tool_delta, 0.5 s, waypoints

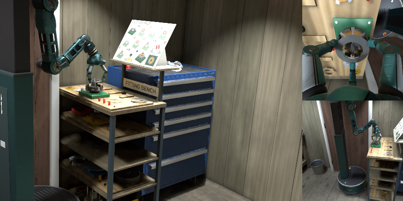R -318 440 2246, 0 100 0, -98 0 -20, 83, tips 0 -50 152, 43 25 152, -43 25 152. Base. Camera 1395, 1 24 97, 100 -6 0

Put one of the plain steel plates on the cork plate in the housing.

R501501521501500501485t500519496i474485493m527487493 B500500501
